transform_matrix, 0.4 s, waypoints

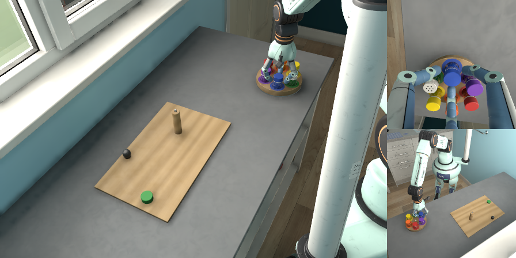R 566 -51 76, 1 -1 -100, 90 43 0, 46, tips 0 -31 146, 27 16 146, -27 15 146. Base. Camera -308 482 854, 68 -16 -72, -29 -96 -6
matrix: -0.433 0.902 0.008 0.566 0.901 0.433 -0.010 -0.051 -0.013 0.003 -1.000 0.076; gripper: 0.046; thumb: 0.000 -0.031 0.146; index: 0.027 0.016 0.146; middle: -0.027 0.015 0.146
base: 0.000 0.000 0.000

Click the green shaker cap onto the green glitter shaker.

matrix: -0.433 0.902 0.014 0.539 0.902 0.433 -0.005 -0.001 -0.010 0.011 -1.000 0.106; thumb: 0.000 -0.032 0.146; index: 0.026 0.016 0.147
